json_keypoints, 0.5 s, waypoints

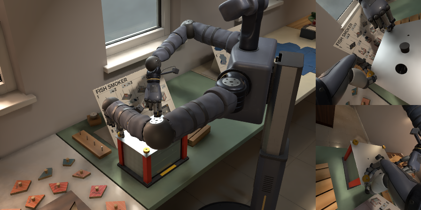R 413 42 183, 0 0 -100, -36 93 0, 16, tips 10 33 123, 25 64 125, 7 63 125, -10 40 59, -21 39 54. L 505 240 183, 1 0 -100, -41 91 0, 21, tips 27 -31 124, 21 -73 128, 6 -60 124, -9 -40 59, -21 -40 53. Base. Camera -74 1307 1062, 30 -79 -53, -94 -35 -1
{"right": {"points": [412.9, 42.9, 303.0, 419.0, 25.6, 183.1, 406.2, 59.1, 183.0], "thumb": [10.2, 32.6, 123.2], "index": [24.5, 64.0, 125.0], "middle": [6.5, 62.9, 124.5], "ring": [-10.0, 40.1, 59.5], "little": [-21.0, 39.3, 53.9]}, "left": {"points": [504.4, 239.9, 303.0, 497.1, 259.0, 183.0, 513.7, 222.0, 183.0], "thumb": [26.6, -30.6, 123.8], "index": [20.5, -72.5, 127.5], "middle": [6.2, -59.7, 124.2], "ring": [-9.5, -40.3, 59.0], "little": [-21.1, -40.4, 53.3]}, "base": [0.0, 0.0, 0.000]}

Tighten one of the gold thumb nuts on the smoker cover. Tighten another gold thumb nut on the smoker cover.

{"right": {"points": [410.3, 41.6, 303.4, 407.8, 30.9, 183.5, 411.5, 50.6, 183.3], "thumb": [21.3, 44.9, 120.1], "index": [22.8, 56.1, 123.0], "middle": [5.3, 59.4, 123.3], "ring": [-10.0, 41.1, 56.5], "little": [-21.0, 40.3, 51.9]}, "left": {"points": [502.0, 239.9, 302.4, 503.2, 250.5, 182.4, 500.2, 230.7, 182.3], "thumb": [17.2, -43.7, 119.7], "index": [22.3, -54.3, 122.8], "middle": [6.1, -56.5, 122.2], "ring": [-10.4, -42.0, 56.4], "little": [-21.1, -41.5, 50.8]}, "base": [0.3, 0.0, -0.001]}
